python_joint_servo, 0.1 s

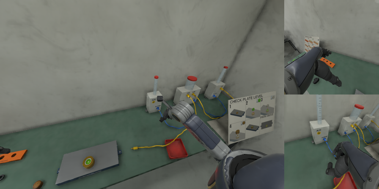R joints 70 46 -75 121 25 -94 83, 470 -264 174, 26 32 -91, 66 -75 -8, 16, tips 17 25 107, 17 69 108, 7 43 74, -10 40 66, -21 39 59. L joints 84 55 -48 124 39 -93 58, 438 424 313, 47 -13 -87, -62 -75 -23, 96, tips 15 12 123, 21 -106 124, 4 -106 125, -13 -107 122, -28 -104 102. Torso joints 589. Base. Camera 112 -18 665, 76 -24 -60, -30 -95 0
right.servo_j([1.220, 0.812, -1.304, 2.108, 0.437, -1.640, 1.447])
right.gripper.move(0.016)
right.move_thumb(0.017, 0.025, 0.107)
right.move_index(0.017, 0.069, 0.108)
right.move_middle(0.007, 0.043, 0.074)
right.move_ring(-0.010, 0.040, 0.066)
right.move_little(-0.021, 0.039, 0.059)
left.servo_j([1.458, 0.961, -0.840, 2.163, 0.680, -1.624, 1.005])
left.gripper.move(0.096)
left.move_thumb(0.015, 0.012, 0.123)
left.move_index(0.021, -0.106, 0.124)
left.move_middle(0.004, -0.106, 0.125)
left.move_ring(-0.013, -0.107, 0.122)
left.move_little(-0.028, -0.104, 0.102)
torso.move(0.589)
base.move(0.000, 0.000, 0.000)

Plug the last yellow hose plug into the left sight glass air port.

right.servo_j([1.215, 0.812, -1.304, 2.112, 0.435, -1.645, 1.451])
right.gripper.move(0.017)
right.move_thumb(0.017, 0.024, 0.107)
left.servo_j([1.462, 0.959, -0.839, 2.160, 0.682, -1.621, 0.999])
base.move(0.001, -0.001, 0.000)
